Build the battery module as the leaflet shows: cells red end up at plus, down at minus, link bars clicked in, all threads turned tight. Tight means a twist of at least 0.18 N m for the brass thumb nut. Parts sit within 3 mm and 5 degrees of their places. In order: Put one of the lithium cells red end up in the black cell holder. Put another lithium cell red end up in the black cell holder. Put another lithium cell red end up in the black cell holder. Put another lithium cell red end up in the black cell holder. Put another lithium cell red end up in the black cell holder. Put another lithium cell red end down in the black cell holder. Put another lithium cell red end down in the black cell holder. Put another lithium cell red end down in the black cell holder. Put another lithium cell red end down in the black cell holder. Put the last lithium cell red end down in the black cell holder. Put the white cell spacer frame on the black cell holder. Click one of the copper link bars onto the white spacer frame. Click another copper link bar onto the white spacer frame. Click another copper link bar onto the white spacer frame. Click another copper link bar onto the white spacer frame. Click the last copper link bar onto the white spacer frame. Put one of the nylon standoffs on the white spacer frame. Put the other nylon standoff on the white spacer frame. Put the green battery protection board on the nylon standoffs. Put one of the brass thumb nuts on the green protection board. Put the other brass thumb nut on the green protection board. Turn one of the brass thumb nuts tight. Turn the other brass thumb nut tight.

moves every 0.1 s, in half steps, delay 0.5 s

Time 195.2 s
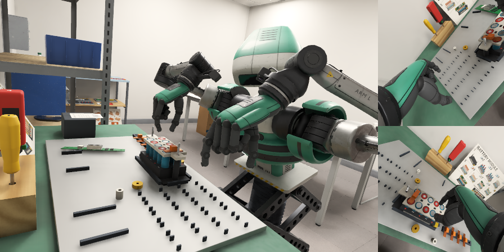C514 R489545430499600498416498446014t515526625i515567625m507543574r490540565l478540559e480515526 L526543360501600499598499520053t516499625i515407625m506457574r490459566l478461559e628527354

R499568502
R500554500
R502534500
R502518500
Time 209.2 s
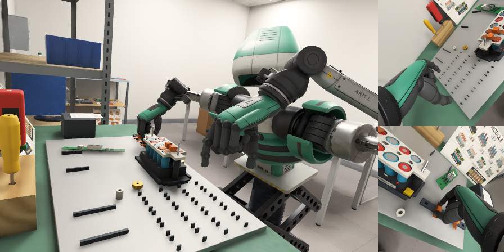C514 R474569459500600500415500447003t515534624i516560625m506544571r490540562l479539557e488532557 L526543360501600499598499520053t516499625i515407625m506457574r490459566l478461559e628527354

R500434500e498474492
R500412500t502512496m500500497r499501499e496468484
R508408482m500501498r500501499l500501499
R522422447
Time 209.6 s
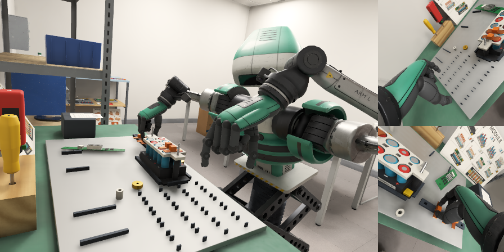C514 R474566459500600500415500447003t515534624i516560625m507544567r491540559l479539554e488531556 L526543360501600499598499520053t516499625i515407625m506457574r490459566l478461559e628527354

R536448415500498500500
R546480394r500501499l500501499e472464389
R546498389500498500500e481468385
R547504393e491474389
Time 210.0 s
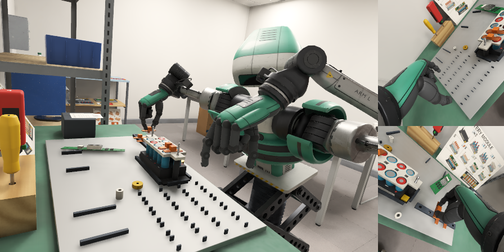C514 R474550458499600500415500447003t515534624i516560625m507544564r490541557l479540552e486524552 L526543360501600499598499520053t516499625i515407625m506457574r490459566l478461559e628527354

R542508403e503478398
R536512415498498500500
R526520440
R513534470
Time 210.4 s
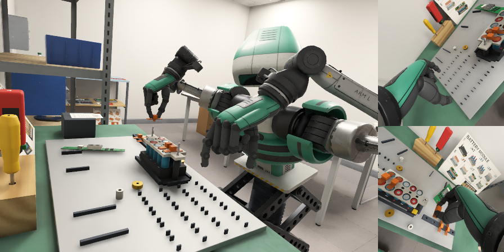C514 R482542439500600501416500446003t516534624i516560625m507545563r490542556l478541551e480516529 L526543360501600499598499520053t516499625i515407625m506457574r490459566l478461559e628527354

R504534491
R500522500
R500510500
hold
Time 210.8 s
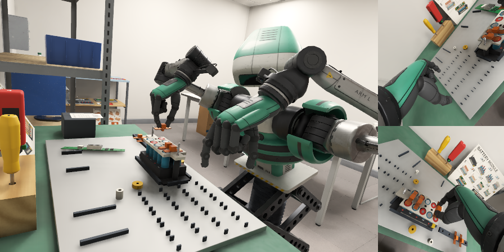C514 R491544419500600501416501445003t516534624i516560625m507545563r490542556l478542551e481513510 L526543360501600499598499520053t516499625i515407625m506457574r490459566l478461559e628527354

hold
R500500502
hold
hold
